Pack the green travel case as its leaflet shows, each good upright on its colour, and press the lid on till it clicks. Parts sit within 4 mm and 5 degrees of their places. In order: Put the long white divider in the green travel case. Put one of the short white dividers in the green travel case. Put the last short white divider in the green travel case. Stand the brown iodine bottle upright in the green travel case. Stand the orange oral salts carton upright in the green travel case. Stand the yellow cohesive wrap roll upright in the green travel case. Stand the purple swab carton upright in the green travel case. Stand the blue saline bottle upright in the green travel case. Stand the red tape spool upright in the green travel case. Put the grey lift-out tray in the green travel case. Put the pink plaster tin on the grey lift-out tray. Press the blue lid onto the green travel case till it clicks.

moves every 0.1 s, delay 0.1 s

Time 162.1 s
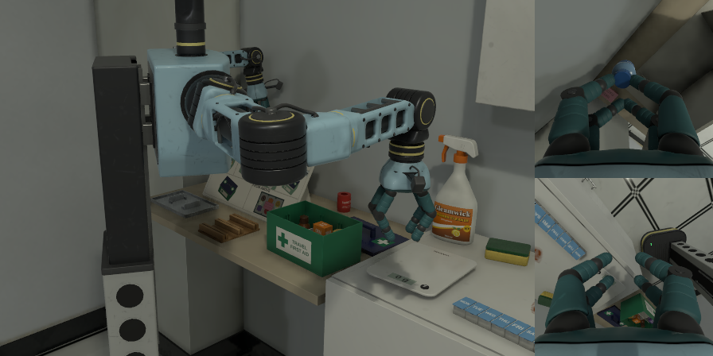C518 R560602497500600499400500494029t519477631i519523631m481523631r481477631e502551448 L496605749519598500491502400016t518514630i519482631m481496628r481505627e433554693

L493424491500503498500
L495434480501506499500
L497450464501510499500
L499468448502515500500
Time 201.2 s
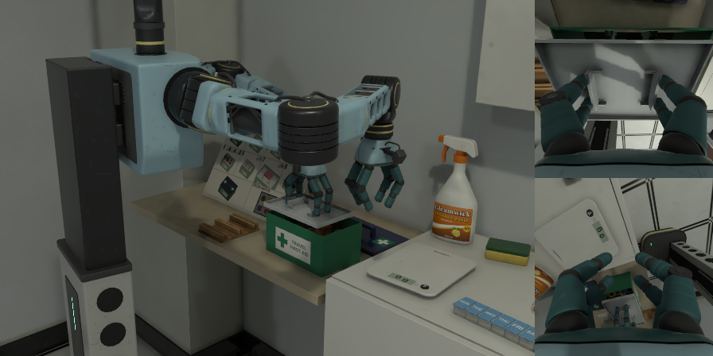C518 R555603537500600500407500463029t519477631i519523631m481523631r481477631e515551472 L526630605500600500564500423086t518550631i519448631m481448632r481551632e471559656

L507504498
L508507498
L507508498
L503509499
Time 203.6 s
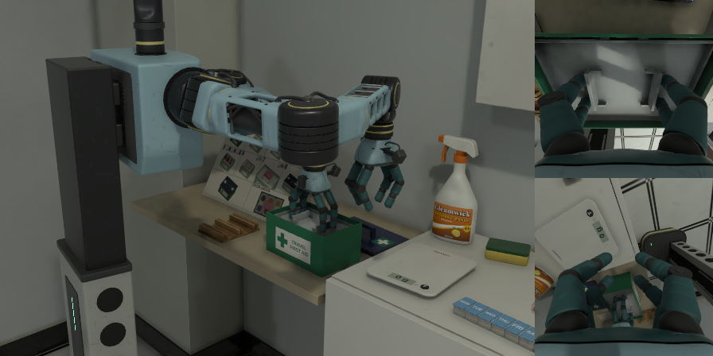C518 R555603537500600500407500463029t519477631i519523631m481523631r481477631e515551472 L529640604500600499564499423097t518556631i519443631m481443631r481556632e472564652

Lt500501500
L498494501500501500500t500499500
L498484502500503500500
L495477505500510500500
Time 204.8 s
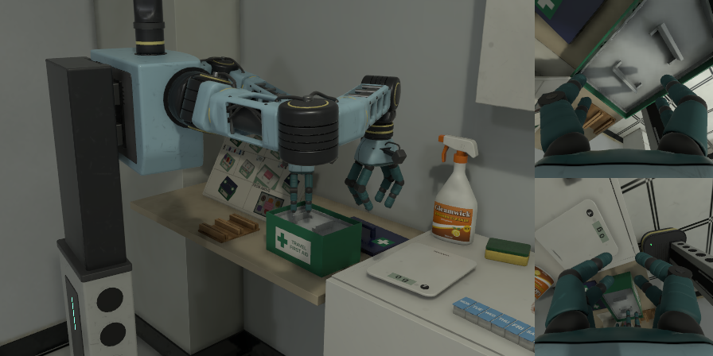C518 R555603537500600500407500463029t519477631i519523631m481523631r481477631e515551472 L521630614501600500488500401090t518552631i519446631m481446631r481554632e466558664

L484492521501547500500t500489500i500512500m500511500r500490500
L484492521501547501500t500495500i500505500m500510500r500490500
L483492520501547501500t500495500i500505500m500504500r500496500
L483491520500547501500t500497500i500505500m500504500r500496500
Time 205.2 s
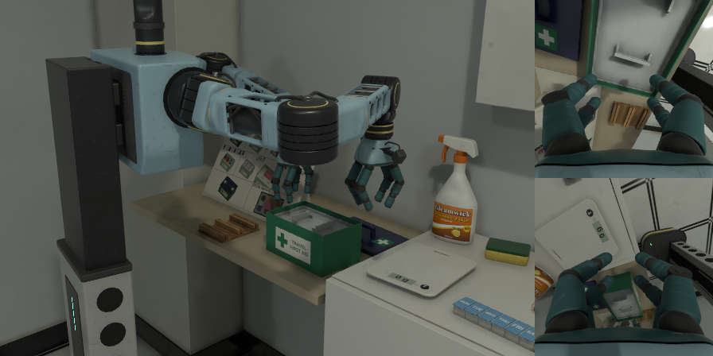C518 R555603537500600500407500463029t519477631i519523631m481523631r481477631e515551472 L516627621501600500438500422067t518541631i519457631m481459631r481542632e461555671

L483492521500547500500t500498500i500503500r500499500
L483492521500547500500t500493499i500511499m500511499r500489499
L483492521500548500500t500497500i500504500m500503500r500497500
L484492521501548500500t500491499i500514498m500513498r500487498
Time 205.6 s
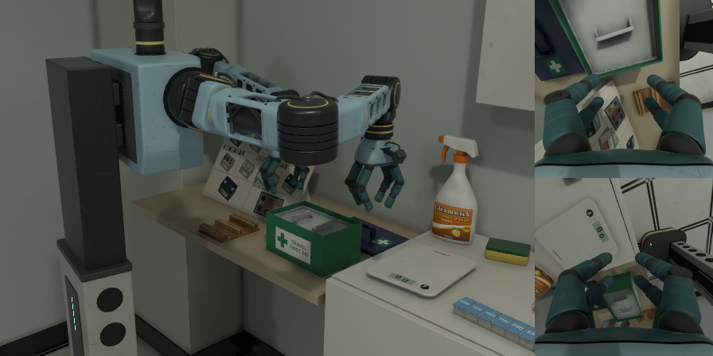C518 R555603537500600500407500463029t519477631i519523631m481523631r481477631e515551472 L511624628501600500406501466056t518536631i519464631m481464631r481537631e455553678

L484492521501547501500t500503500i500497500m500497500r500503500
L484492520501546501500m500496500
L484492519501544501500e483493512
Re501498501 L487494515500535500500r500503500e486493509
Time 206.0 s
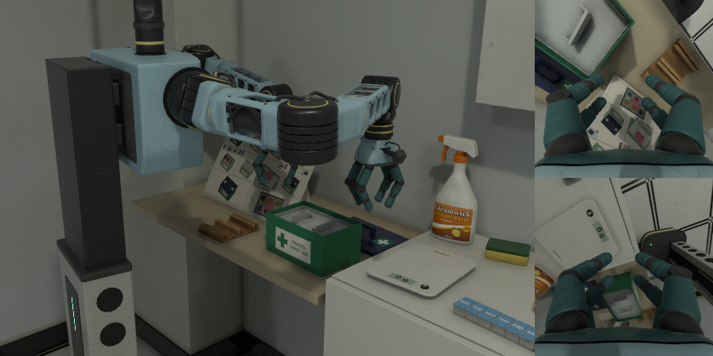C518 R555603537500600500407500463029t519477631i519523631m481523631r481477631e515551472 L505622635501600500402501520056t518537631i519465631m481465631r481536631e449551683

L492497509500521500500
L496499504
hold
hold
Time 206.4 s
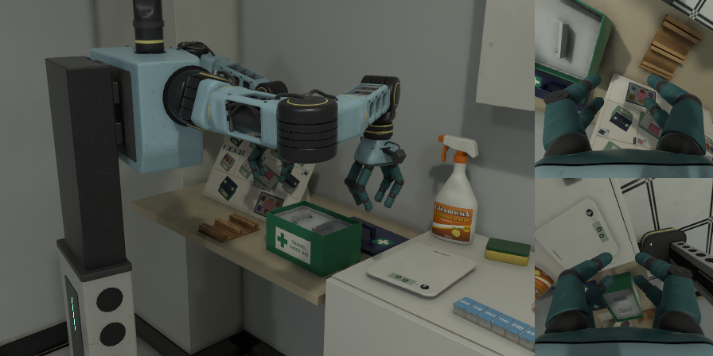C518 R555603537500600500407500463029t519477631i519523631m481523631r481477631e515550472 L503621638501600500410501544059t518538631i519463631m481462631r481538631e445549685

L498499500500500500500
hold
hold
B500500499
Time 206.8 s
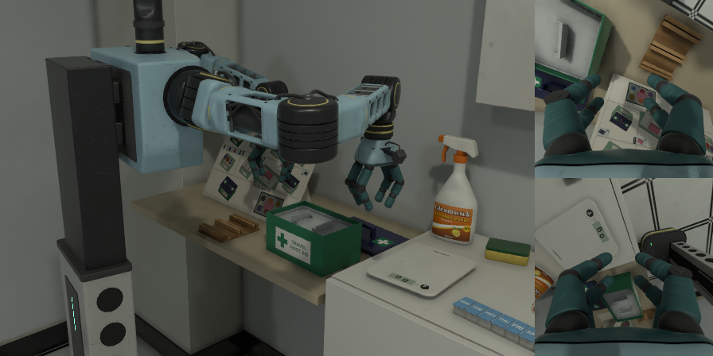C518 R555603537500600500407500463029t519477631i519523631m481523631r481477631e515550472 L503621638501600500410501544059t518538631i519462631m481462631r481538631e445549685

B504503491
B510509475
B517516458
B522521444
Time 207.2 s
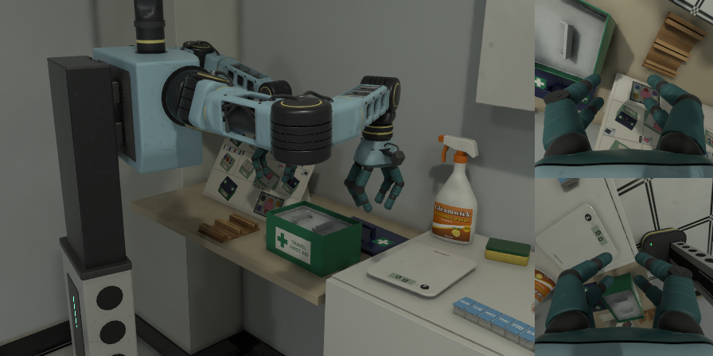C518 R554603534500600500406500467029t519477631i519523631m481523631r481477631e513550472 L507620637501600500412501548059t518538631i519462631m481462631r481538631e449549687

L500501503 B527524435
B529524430
B528523432
B524521440
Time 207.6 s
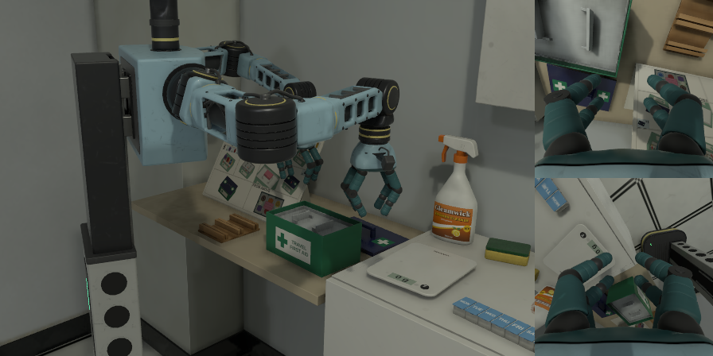C518 R551602526500600499401500485029t519477631i519523631m481523631r481477631e499550471 L524621636500600499423501563059t518538631i519462631m481462631r481538631e474549694

B518517453
B512511470
B505505487
hold
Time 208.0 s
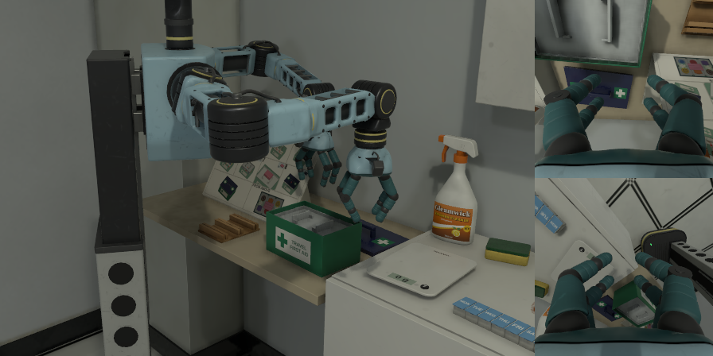C518 R548603520500600499400500497029t519477631i519523631m481523631r481477631e488550472 L534621632500600500431501572059t518538631i519462631m481462631r481538631e495549696

hold
hold
hold
hold
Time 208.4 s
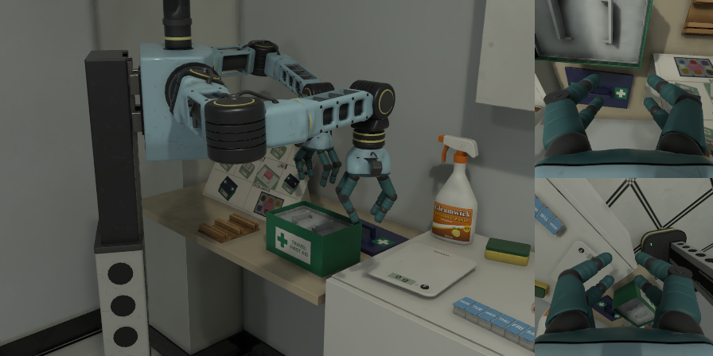C518 R547603519500600500400500497029t519477631i519523631m481523631r481477631e487550472 L533621631501600500431501572059t518538631i519462631m481462631r481538631e495549696

hold
hold
L498497500500499500500
L498486500500491500500
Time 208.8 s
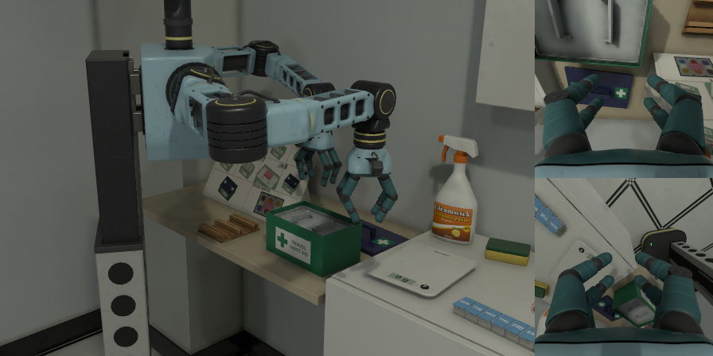C518 R548603519500600500400500497029t519477631i519523631m481523631r481477631e488550472 L534621632500600500431501572059t518538631i519462631m481462631r481538631e495549696

L498472500500481500500
L497456502500469500500
L495448505500459500500
L491451512500453500500
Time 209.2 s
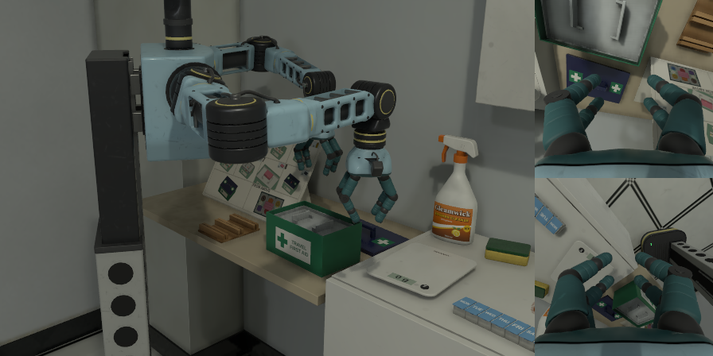C518 R548603519500600500400500497029t519477631i519523631m481523631r481477631e488550472 L533611632501600500416501554060t518538631i519462631m481462631r481538631e494546697

L488460520499450500500
L485475531499450501500e476488521
L483486538499449501500
L481492543500449501500
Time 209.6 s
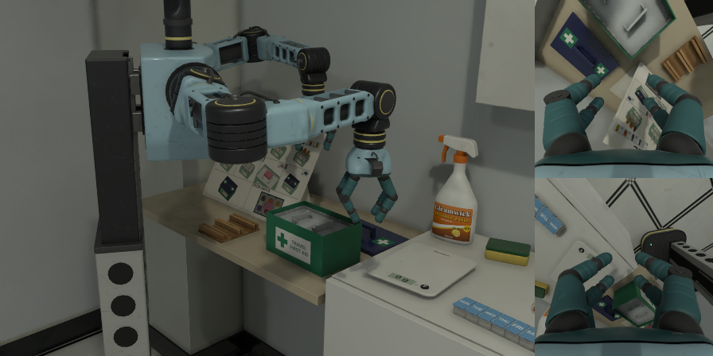C518 R548603519500600500400500497029t519477631i519523631m481523631r481477631e488550472 L530598639501600499400501500060t518538631i519462631m481462631r481538631e489540702

L480494544500449501500
L480495544500450501500
L481496544500450501500
L481496544500450501500
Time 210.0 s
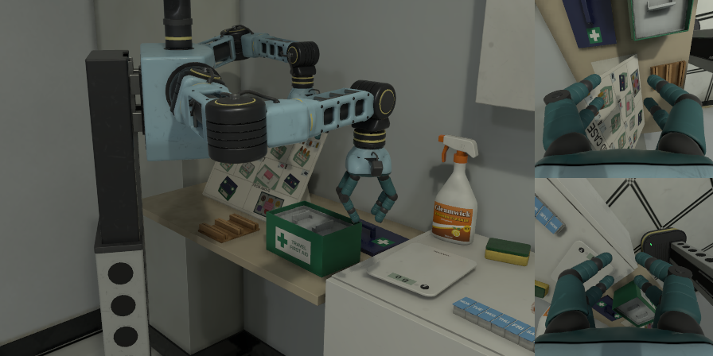C518 R548603520500600500400500497029t519477631i519523631m481523631r481477631e488550472 L523596653501600499417500444060t518538631i519462631m481462631r481538631e476540712

L481496544501449501500e458503518
L481495544501449501500
L480495544500449501500
L480495544500450501500
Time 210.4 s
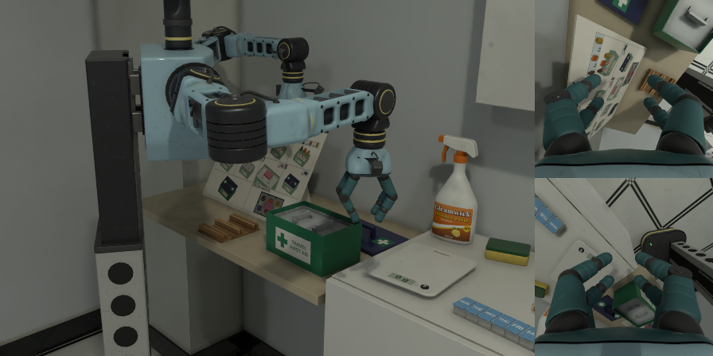C518 R547603520500600500400500497029t519477631i519523631m481523631r481477631e488550472 L517595667501600499463500407060t518538631i519462631m481462631r481538631e461542718

L480496544500450501500
L481496544501450501500
L481496544501449501500
L481496543501449501500
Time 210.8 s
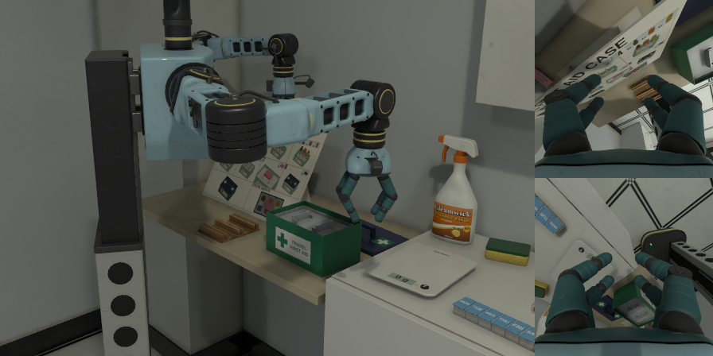C518 R547602520500600500400500497029t519477631i519523631m481523631r481477631e488550472 L511593682501600499520499402060t518538631i519462631m481462631r481538631e446545721

L481496543500449501500
L481496543500449501500
L481496544501450501500
L481496544501450501500
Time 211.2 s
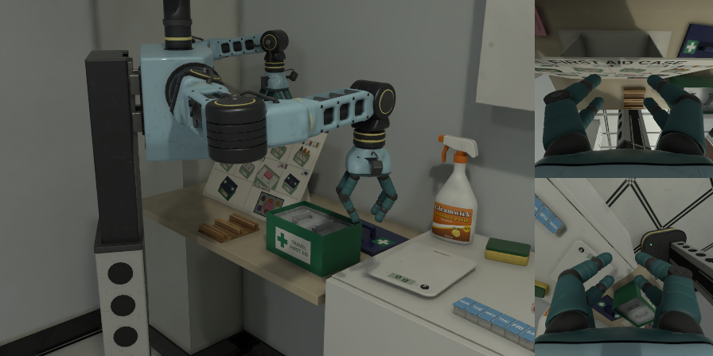C518 R547602520500600500400500497029t519477631i519523631m481523631r481477631e488550472 L505592696501600499571499430060t518538631i519462631m481462631r481538631e434549721

L481495544501450501500
L480495544501449501500e477509494
L480495544501449501500e480509495
L480496544501449500500e483510494
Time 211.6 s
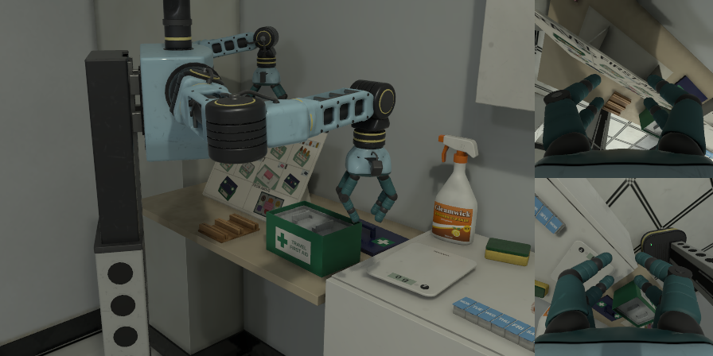C518 R547603520500600500400500497029t519477631i519523631m481523631r481477631e488550472 L498590711500600499598500481060t518538631i519462631m481462631r481538631e425552719

L481496544500449500500
L481496543500450501500
L481496543500450501500
L481495543501450501500
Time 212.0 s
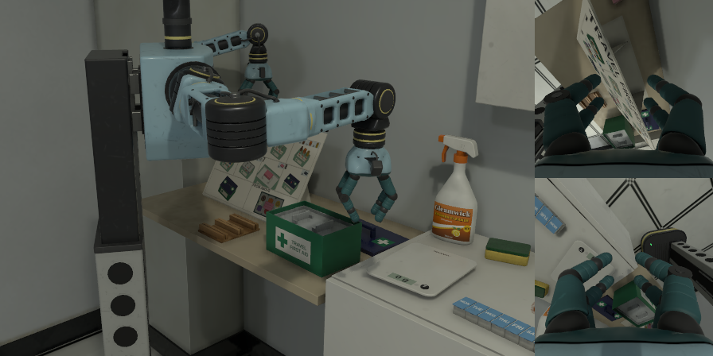C518 R547602520500600500400500497029t519477631i519523631m481523631r481477631e488550472 L492589725501600499592500539060t518538631i519462631m481462631r481538631e419555717

L481495543501449501500
L480495543501449501500e498503499
L481495543501449501500
L481495544501449500500
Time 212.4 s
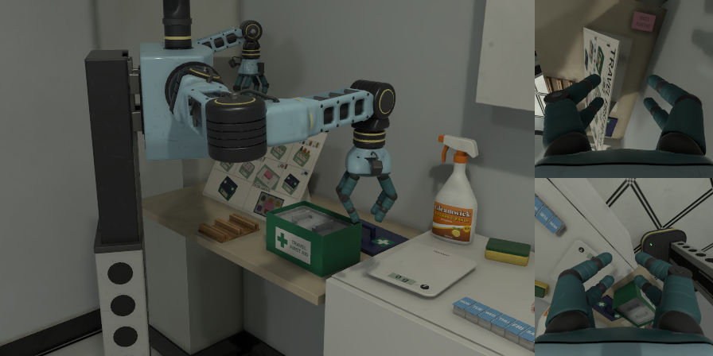C518 R547603520500600499400500497029t519477631i519523631m481523631r481477631e488550472 L486587740500600499555501584060t518538631i519462631m481462631r481538631e417555716

L481496544501450500500
L481496543501450501500
L481498542501451501500
L483507537501455501500e506500502
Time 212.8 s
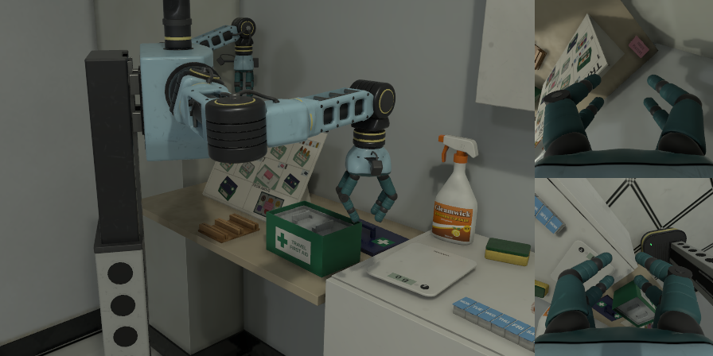C518 R547602520500600499400500497029t519477631i519523631m481523631r481477631e488550472 L480586754500600499499501600060t518538631i519462631m481462631r481538631e417555717

L486519532501460500500
L490538523501469500500
L494554515501476501500
L496568509501483501500
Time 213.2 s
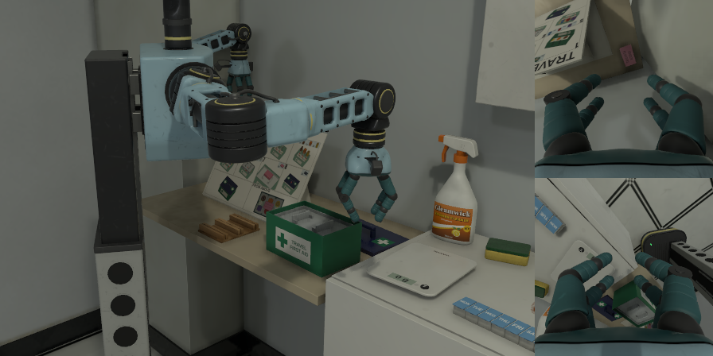C518 R547602520500600499400500497029t519477631i519523631m481523631r481477631e488550472 L476593765500600499456501590060t518538631i519462631m481462631r481538631e418555717

L498576505501486500500e498505499
L498580503501488499500e501505500
L499581502501489499500e507503502
L499580503501489499500e516500505
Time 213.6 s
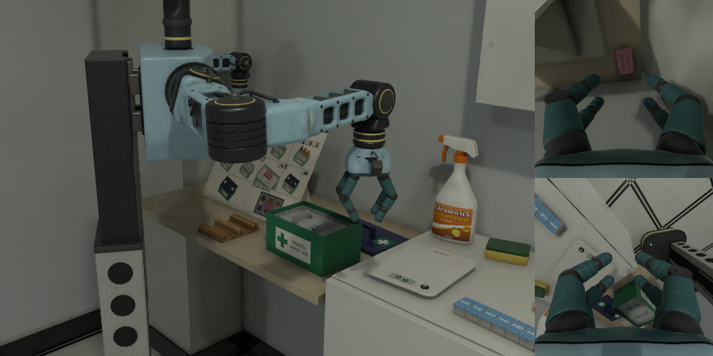C518 R547602520500600499400500497029t519477631i519523631m481523631r481477631e488550472 L475619767500600499441501581060t518538631i519462631m481462631r481538631e418556717

L499577503501490500500e526495508
L498564503501491500500e528494508
L497550502502493500500e526495506
L498530501
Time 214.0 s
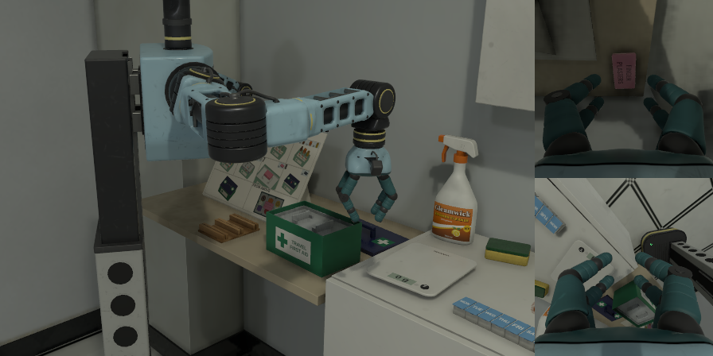C518 R548602520500600499400500497029t519477631i519523631m481523631r481477631e488550472 L476643768499600499432500574060t518538631i519462631m481462631r481538631e426555719

L498514500501498499500
hold
hold
hold
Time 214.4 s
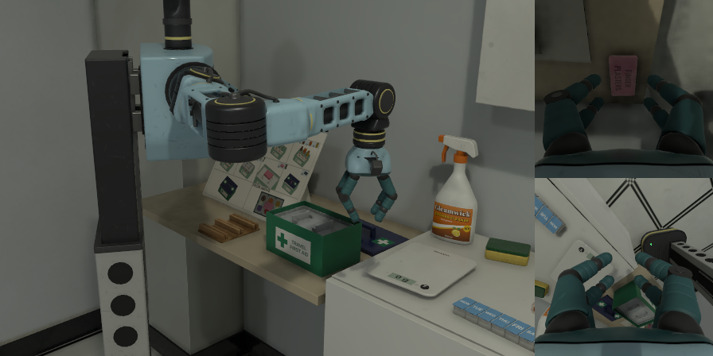C518 R547602520500600499400500497029t519477631i519523631m481523631r481477631e488550472 L475649768500600500430500572060t518538631i519462631m481462631r481538631e430554720

hold
hold
hold
L500499497
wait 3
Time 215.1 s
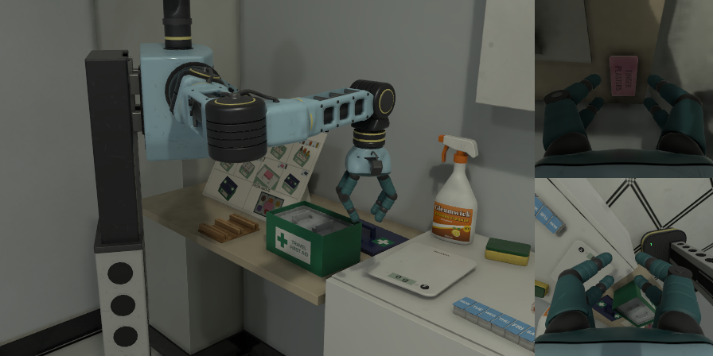C518 R547602520500600499400500497029t519477631i519523631m481523631r481477631e488550472 L475649767500600500430500572060t518538631i519462631m481462631r481538631e430554720

hold
L499507500
L499515500
L499523500
L499525501501501500500
